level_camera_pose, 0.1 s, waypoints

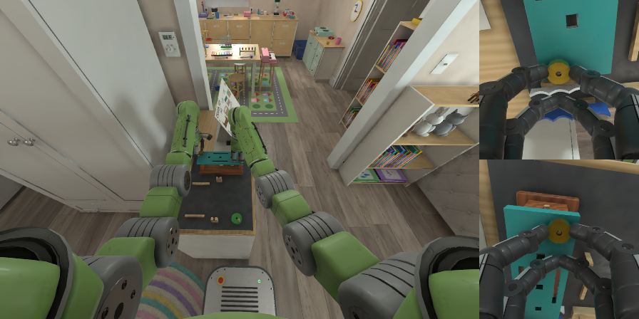R -19 637 511, -7 100 -1, 13 0 -99, 17, tips 18 -16 147, 18 17 146, -18 5 145, -18 -5 145. L -228 637 553, -7 100 1, -16 0 -99, 18, tips 19 16 146, 18 -18 146, -18 -5 145, -18 5 145. Base. Camera 760, 0 79 62, 100 1 0
R495659378493600499513500401017t500500500i500500500m500500500r500500500 L443659388493600501484500401018t500500500i500500500m500500500r500500500 B500500500

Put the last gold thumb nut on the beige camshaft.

R497659381495600504430499428003t500518492i500473488m500478487r500522487 L446659391497600506412500453003t500484492i501524490m500523488r500478487 B501500499
